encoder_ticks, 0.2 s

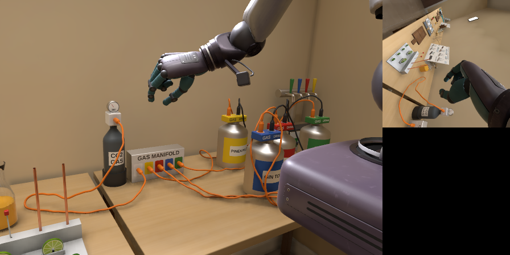R joints -12 18 -7 124 -77 -46 4, 491 185 1147, 59 20 -78, 2 97 26, 11, tips 15 28 124, 15 65 125, 6 43 74, -10 41 66, -21 39 60. Torso joints 813. Base. Camera -117 464 1253, 83 -50 -25, -51 -86 4
1913,2247,1970,3462,1167,1520,2094,11,15,28,124,15,65,125,6,43,74,-10,41,66,-21,39,60,813,0,0,2048

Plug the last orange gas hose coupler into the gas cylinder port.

1914,2248,1969,3461,1167,1520,2095,11,15,29,124,16,64,125,6,43,74,-10,41,66,-22,39,59,813,-25,0,2048
